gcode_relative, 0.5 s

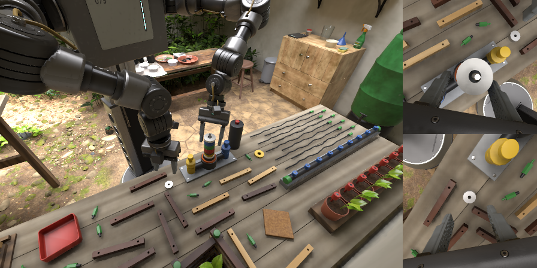R 495 -146 112, 1 0 -100, 83 56 1, 55. L 524 49 135, 20 -37 -91, -88 -48 1, 62. Camera 864 -336 627, -53 52 -67, 70 71 0

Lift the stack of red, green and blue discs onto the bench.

T1 G91 G1 X-0.8 Y0.6 Z11.4
T2 G91 G1 X4.8 Y-9.3 Z-21.4 A-0.2 B-0.2 C-0.1 S55.1
